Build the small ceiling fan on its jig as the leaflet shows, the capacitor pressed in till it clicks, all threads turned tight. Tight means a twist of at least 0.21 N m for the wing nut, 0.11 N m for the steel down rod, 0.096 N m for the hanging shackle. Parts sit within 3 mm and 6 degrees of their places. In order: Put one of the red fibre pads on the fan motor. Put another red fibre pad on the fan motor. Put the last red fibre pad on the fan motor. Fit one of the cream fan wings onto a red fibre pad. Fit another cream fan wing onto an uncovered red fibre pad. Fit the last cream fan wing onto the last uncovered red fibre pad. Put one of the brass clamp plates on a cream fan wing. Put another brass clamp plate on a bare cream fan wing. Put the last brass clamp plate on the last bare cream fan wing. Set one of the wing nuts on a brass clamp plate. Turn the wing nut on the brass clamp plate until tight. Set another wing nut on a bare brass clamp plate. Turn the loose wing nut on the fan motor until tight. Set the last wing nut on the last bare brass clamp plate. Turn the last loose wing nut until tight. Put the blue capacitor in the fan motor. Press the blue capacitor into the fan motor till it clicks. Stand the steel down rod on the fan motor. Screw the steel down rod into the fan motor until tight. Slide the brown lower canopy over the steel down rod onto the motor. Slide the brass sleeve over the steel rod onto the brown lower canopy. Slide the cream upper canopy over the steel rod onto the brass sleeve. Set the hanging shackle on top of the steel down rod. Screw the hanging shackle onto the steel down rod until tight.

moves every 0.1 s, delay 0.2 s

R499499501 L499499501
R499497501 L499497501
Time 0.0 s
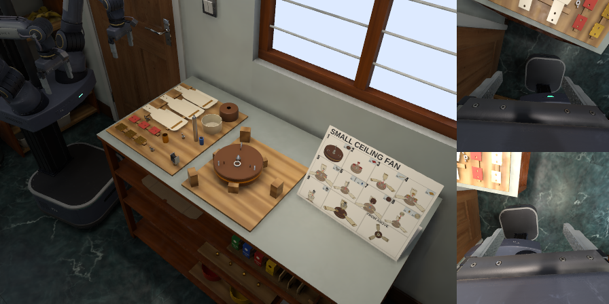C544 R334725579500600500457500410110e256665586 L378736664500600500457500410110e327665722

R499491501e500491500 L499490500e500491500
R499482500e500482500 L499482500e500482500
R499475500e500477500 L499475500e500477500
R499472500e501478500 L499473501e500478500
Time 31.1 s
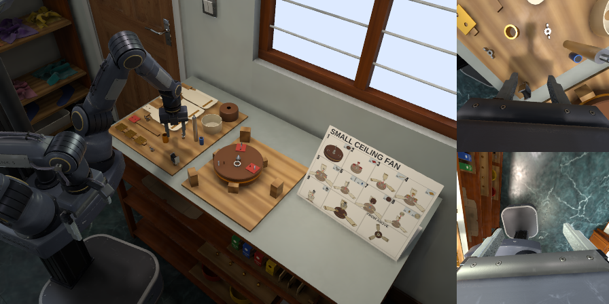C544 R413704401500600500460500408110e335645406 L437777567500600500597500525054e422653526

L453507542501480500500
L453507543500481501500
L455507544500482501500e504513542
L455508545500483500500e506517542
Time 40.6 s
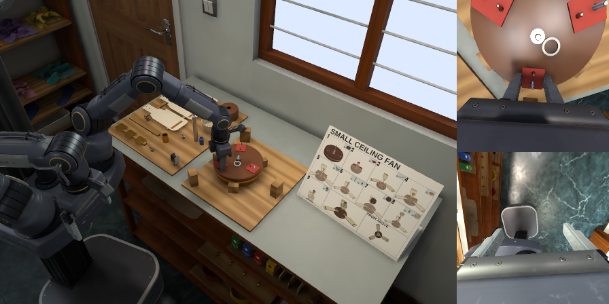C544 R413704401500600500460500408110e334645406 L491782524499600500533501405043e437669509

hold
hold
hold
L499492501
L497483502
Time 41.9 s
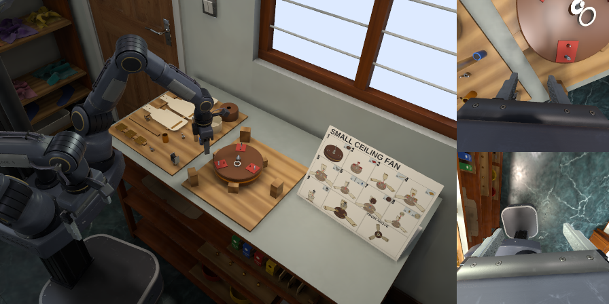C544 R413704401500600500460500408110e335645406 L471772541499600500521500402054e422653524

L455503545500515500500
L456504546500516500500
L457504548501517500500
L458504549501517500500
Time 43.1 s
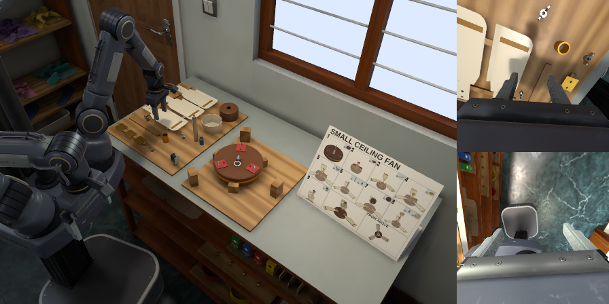C544 R413704401500600500460500408110e335645406 L421778602501600499453500412054e408654563

L473506549500511500500e507522528
L477508543500508500500
L482512533501505500500
L487515523501503500500
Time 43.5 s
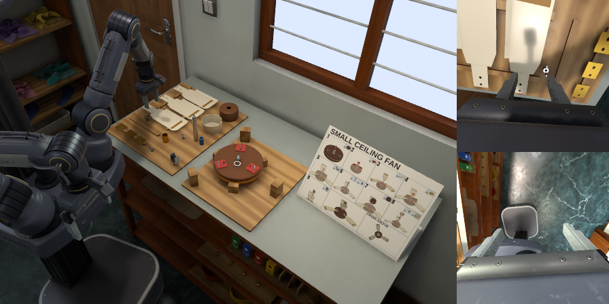C544 R413704401500600500460500408110e335645406 L409780624501600499438500421054e411663575

L492515512
L497512504
L499506500
hold
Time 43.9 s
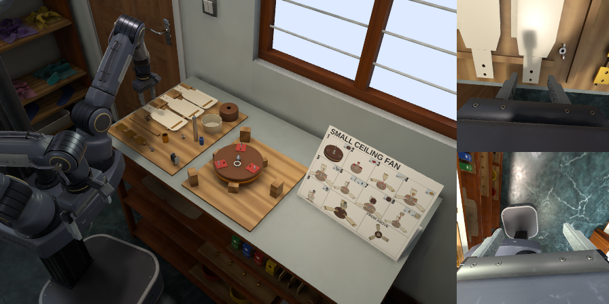C544 R413704401500600500460500408110e335645406 L404787633500600499435500424054e411670582

hold
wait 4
L500500499
hold
L499499499
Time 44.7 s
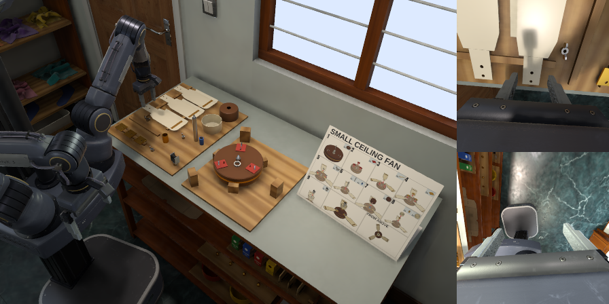C544 R413704401500600500460500408110e335645406 L405788633500600500436500424054e412670582

L499499499
L499502499
L499507500500501500500
L499513501
L499517501500501500500
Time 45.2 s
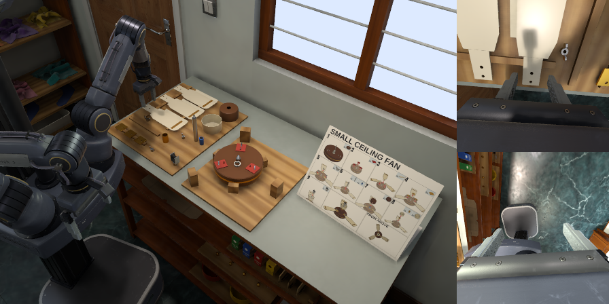C544 R413704401500600500460500408110e335645406 L405789632500600499435500424054e412671583

L499516501
L499512500501501500500
L499507500501501500460
L499503499500500500460
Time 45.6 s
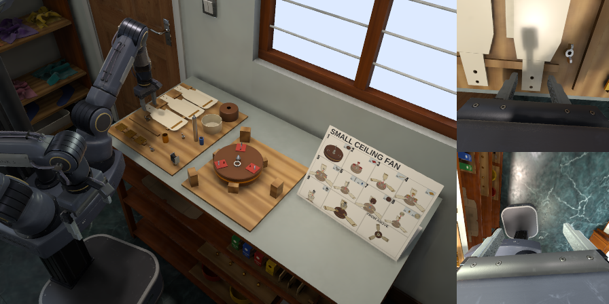C544 R413704401500600500460500408110e335645406 L405795633500600499434500424054e413675586

L499501500500500500460
hold
L499499500500500500460
L499499499500500500460
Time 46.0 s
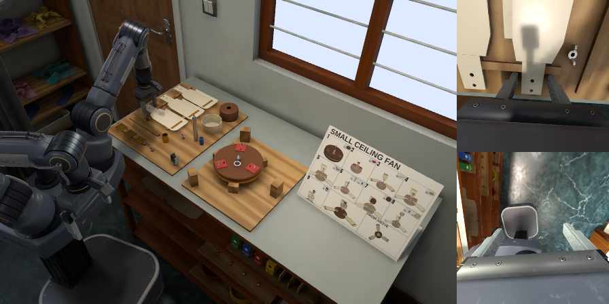C544 R413704401500600500460500408110e335645406 L405797633500600500434500425040e413676587

hold
hold
hold
L499492499
L499483499
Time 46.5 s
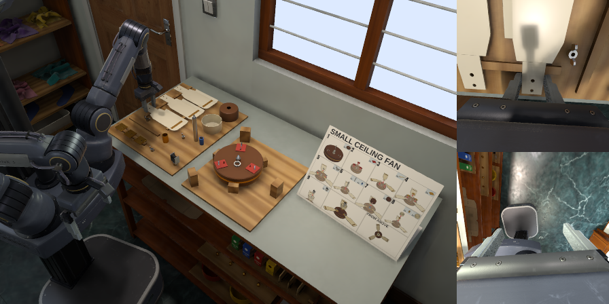C544 R413704401500600500460500408110e335645406 L405797633500600500434500425040e413676587

L501471499
L504462497499499499500
L513456493499493499500
L525456487500487499500
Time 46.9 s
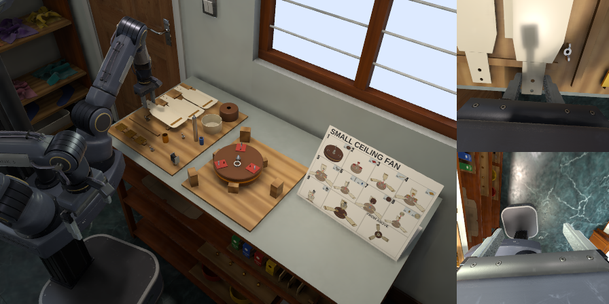C544 R413704401500600500460500408110e335645406 L406784632500600500435500424040e411669581

L539465480500482500500e507479468
L549479475499479500500
L553491473499477500500
L553495472500474499500
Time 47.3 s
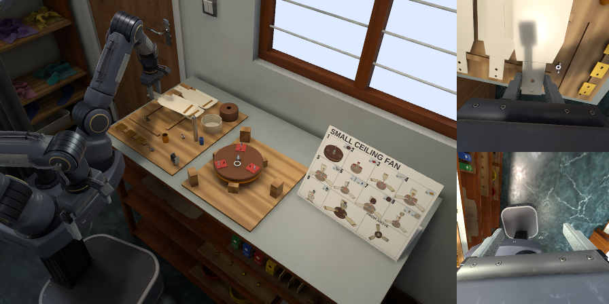C544 R413704401500600500460500408110e335645406 L421772625500600500454500411040e413660569

L553497470500472499500
L552496468499471499500
L552496466499469499500
L551496466500468498500e522503473
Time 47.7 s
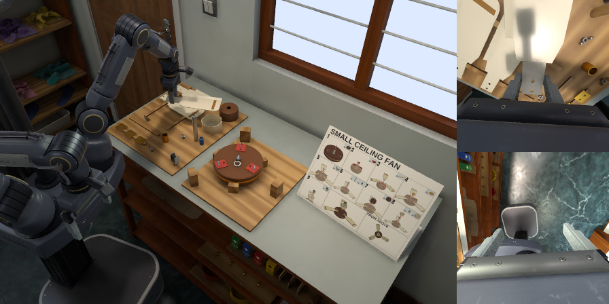C544 R413704401500600500460500408110e335645406 L446771611500600500497500400040e420659560

L549496465500467498500
L549496463500467499500
L548496462500467499500
L546496461500468499500
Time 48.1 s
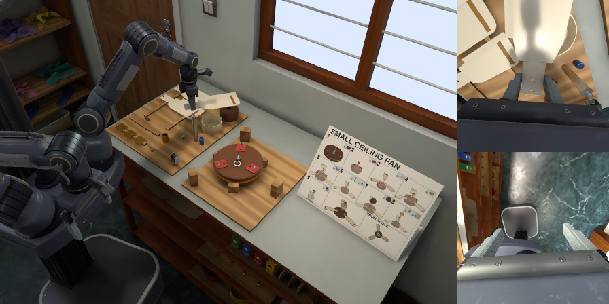C544 R413704401500600500460500408110e335645406 L464770598501600500538500408040e430662548

L546496460501468498500
L544496459501470499500
L544496457500471499500e518517463
L542496456500473499500
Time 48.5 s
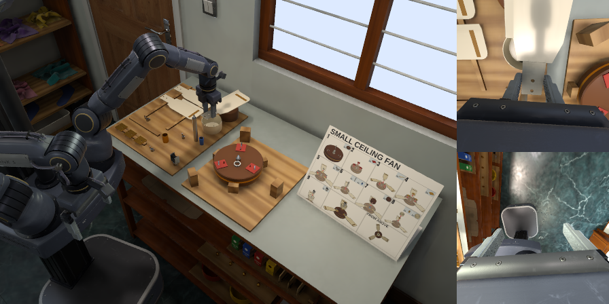C544 R413704401500600500460500408110e335645406 L486768579501600501578500438040e438666534

L541496455501475498500
L538496457501478499500
L534499460500482499500
L530503466500485499500
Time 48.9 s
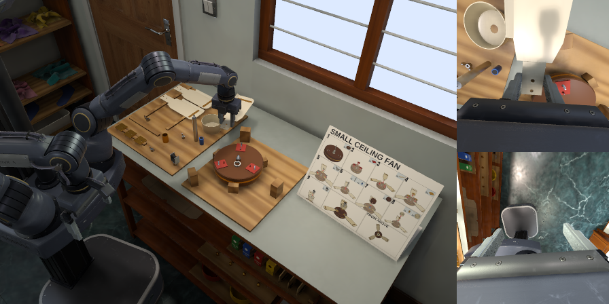C544 R413704401500600500460500408110e334645406 L503767561500600502595500468040e444674520

L523508473500490499500
L515512481500495499500
L507513490500498499500
L502511497
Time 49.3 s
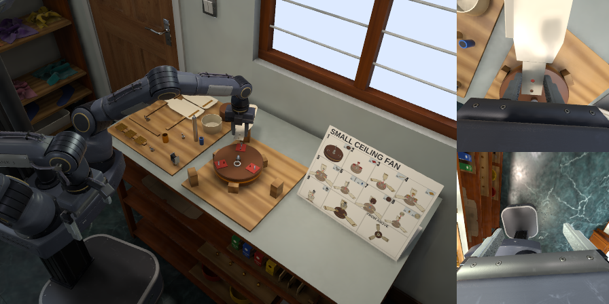C544 R413704401500600500460500408110e334645406 L512771551501600502598500480040e448681515

L499506501
L499501501501500500500
hold
hold
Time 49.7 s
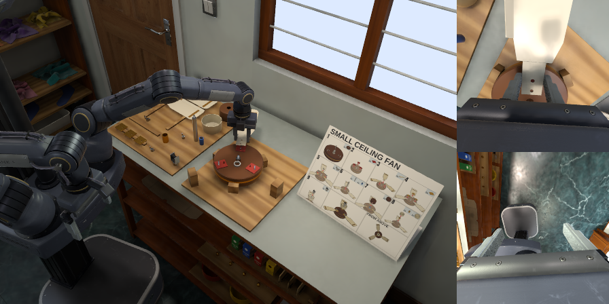C544 R413704401500600500460500408110e334645406 L512774550501600502598499481040e449683514

hold
hold
L498499501
hold
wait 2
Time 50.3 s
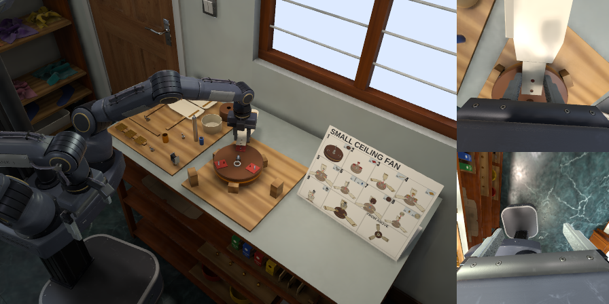C544 R413704401500600500460500408110e334645406 L512774550501600502598500480040e449683514

L499500500501500500500
L499502500502500500500
L499504500503500499500
L499505500
L499504500
L499505500e504507497
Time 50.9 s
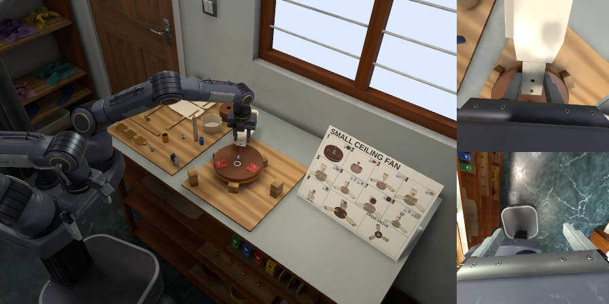C544 R413704401500600500460500408110e334645406 L512776550501600504598500480040e450684513

L499505501
L499505500501500500500
L499504500
L499505500
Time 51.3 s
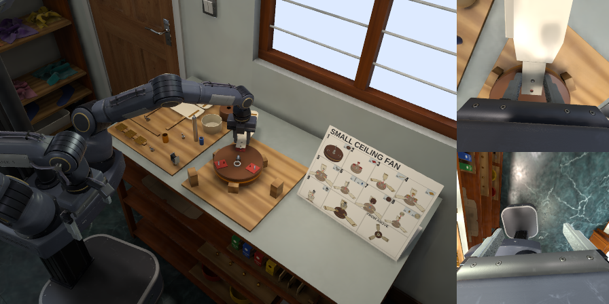C544 R413704401500600500460500408110e334645406 L512778551501600504598500481040e450686512

L499504500
L499504500500500500514
hold
hold
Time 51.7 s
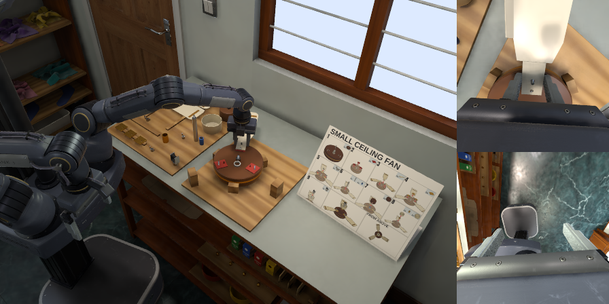C544 R413704401500600500460500408110e334645406 L512781550501600505598500481040e451687512

hold
hold
hold
hold
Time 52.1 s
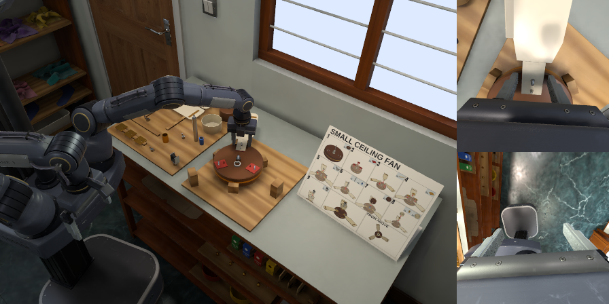C544 R413704401500600500460500408110e334645406 L512781550501600505598500481054e451687512

hold
L499493500
L497485502
L491479509
L483478518500499500500
L473483531499496500500
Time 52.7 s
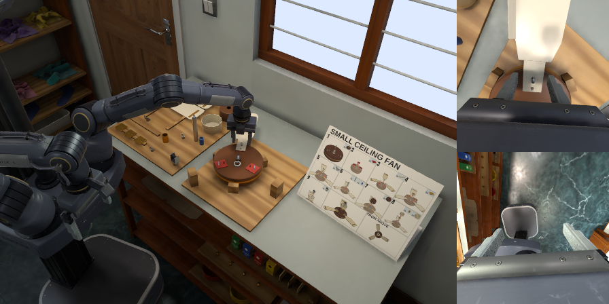C544 R413704401500600500460500408110e334645406 L511776552501600505598500481054e449684513

L465492540499493500500
L460500545500490500500e494488517
L458504545500488500500e497492518
L459506545499486500500e499495521
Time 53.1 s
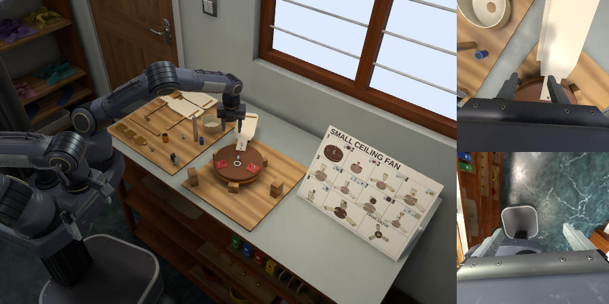C544 R413704401500600500460500408110e334645406 L498772567501600504599500490054e446676519

L460506545499485500500
L460506545500484500500
L460506544500484500500
L459506545499483500500
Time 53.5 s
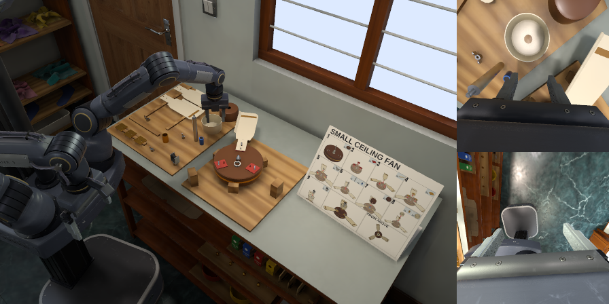C544 R413704401500600500460500408110e334645406 L479776588500600503599499514054e445674529

L459506546499483500500
L459506546499482500500
L459506545499482500500e500511531
L459505545500483500500e500513532
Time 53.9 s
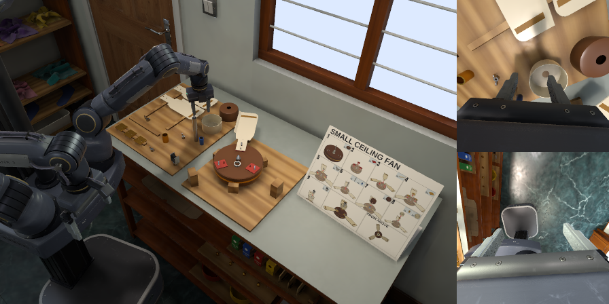C544 R413704401500600500460500408110e335645406 L465778605499600502594500535054e444676543

L460506544500484500500e498514534
L460506545500484499500e495515537
L459506545499484499500
L460505544500486499500
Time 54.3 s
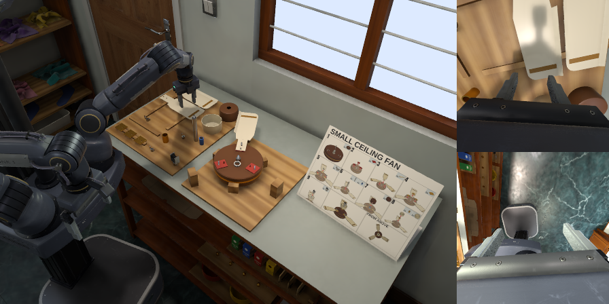C544 R413704401500600500460500408110e335645406 L448781624499600501582500557054e443682557

L461506543500487500500
L466506538500489500500
L470505533500492500500
L474504528500494499500
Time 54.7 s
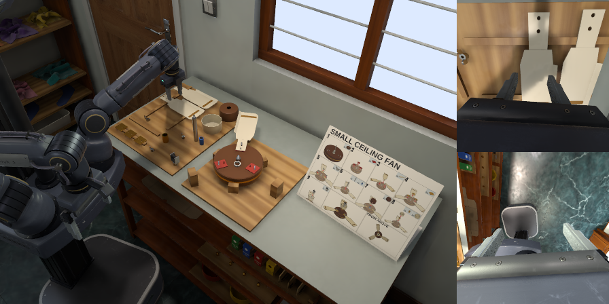C544 R413704401500600500460500408110e335645406 L431784644500600500569500573054e439689573

L480504522500496499500
L486505514
L492505508501499500500e499510507
L496503503
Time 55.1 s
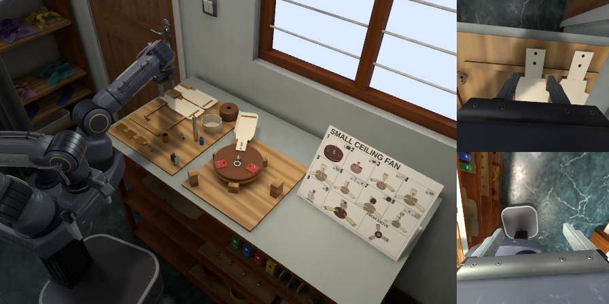C544 R413704401500600500460500408110e335645406 L424787652501600499565500576054e434695582

hold
L499499500500500500500
hold
hold
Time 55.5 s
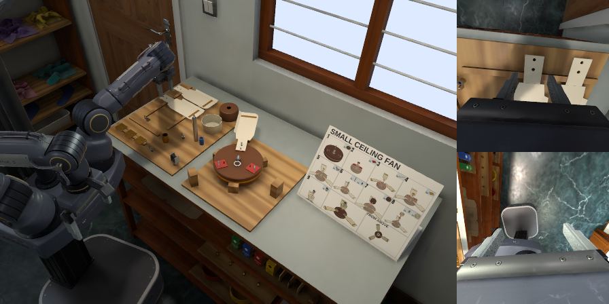C544 R413704401500600500460500408110e335645406 L423787653500600500565500576054e434696583

hold
hold
L499498499
L499498498
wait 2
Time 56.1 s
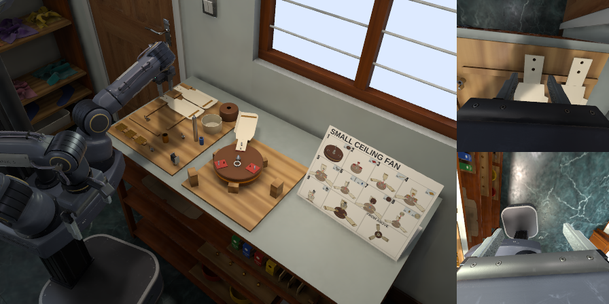C544 R413704401500600500460500408110e335645406 L423787653500600500565500576054e435696583

hold
L499505500
L499511501500501500500
L498516501
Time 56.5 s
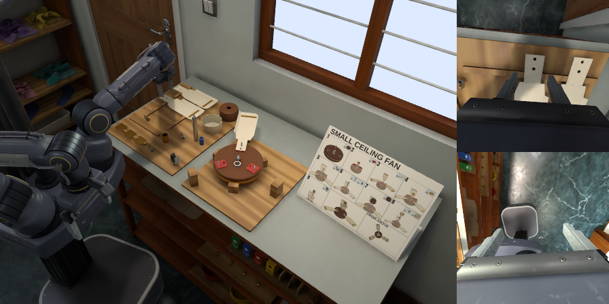C544 R413704401500600500460500408110e335645406 L423788653500600500565500576054e435696583

L498518501
L499516500
L499511500501500500460
L499505499501500500460
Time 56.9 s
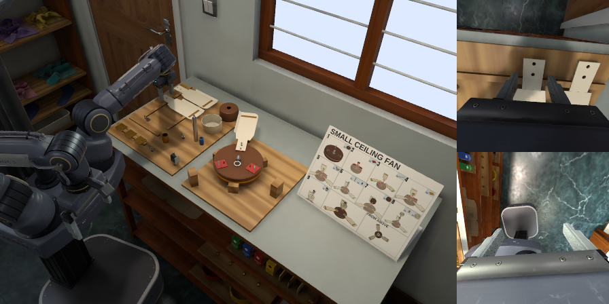C544 R413704401500600500460500408110e335645406 L423796653500600500565500576054e435701585

L499501499500500500460
hold
L499500500500500499460
L499500499500500499490
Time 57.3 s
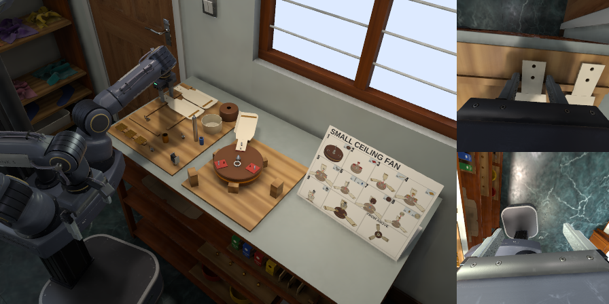C544 R413704401500600500460500408110e335645406 L423797653500600500565500576040e435702585

L499500499500500500490
L499500499500500500490
hold
hold
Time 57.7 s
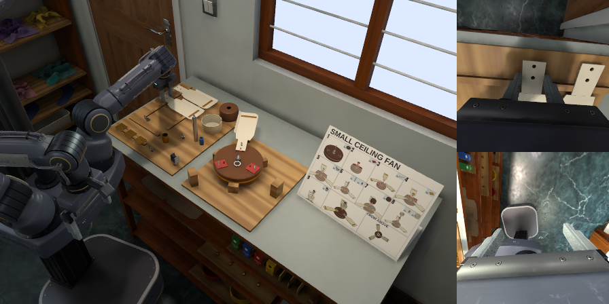C544 R413704401500600500460500408110e335645406 L423797653500600500566500576040e435702585

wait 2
L499492499
L499483499
L499469500
L499460499
L499448500e496474490
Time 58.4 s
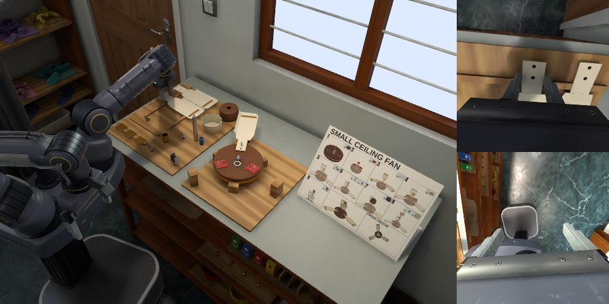C544 R413704401500600500460500408110e335645406 L423793653500600500565500576040e434698583

L499441499e495472488
L502438496e494470486
L506438490e494468482
L515447477e498468473
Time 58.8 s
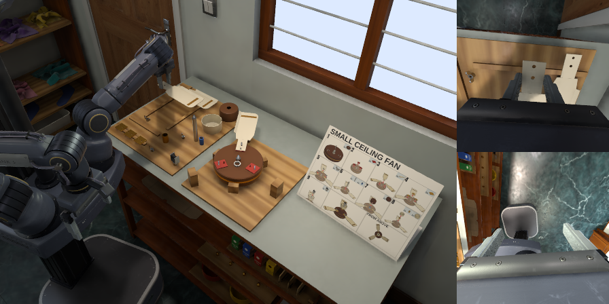C544 R413704401500600500460500408110e335645406 L424768653500600501566500576040e432686578

L524460465e502469464
L532477455e506473459
L534492452499500499500
L536502449
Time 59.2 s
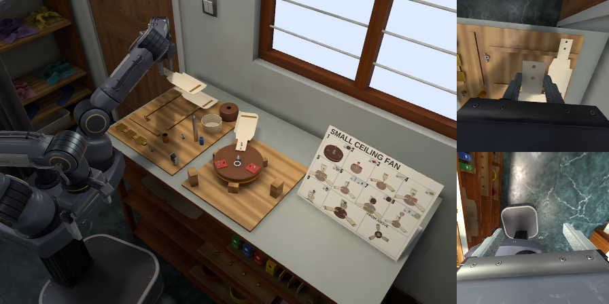C544 R413704401500600500460500408110e335645406 L433751640500600501566499575040e433673564

L535505450
L535506449e507492461
L535506449
L536506449
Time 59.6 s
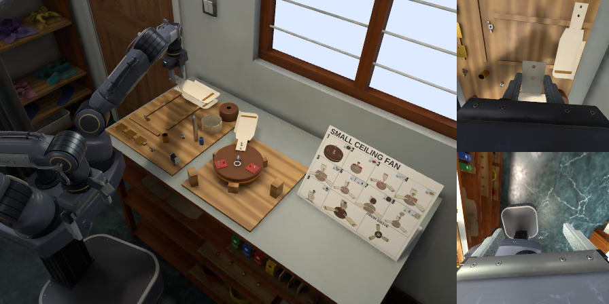C544 R413704401500600500460500408110e335645406 L447752622501600500566499576040e435667547

L535505450
L535505450
L536506449e505503465
L536506449499500499500e506506466
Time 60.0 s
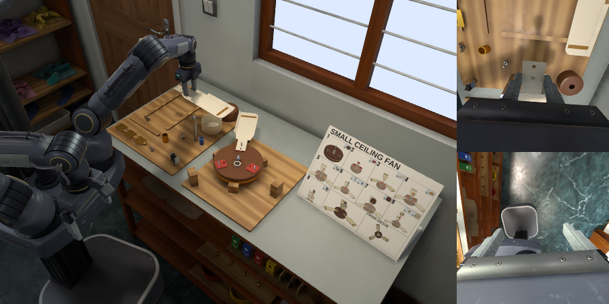C544 R413704401500600500460500408110e335645406 L462755601500600500565499576040e437665531

L537506449e505508467
L536505449499501499500e504509470
L536506449
L535505451499500499500
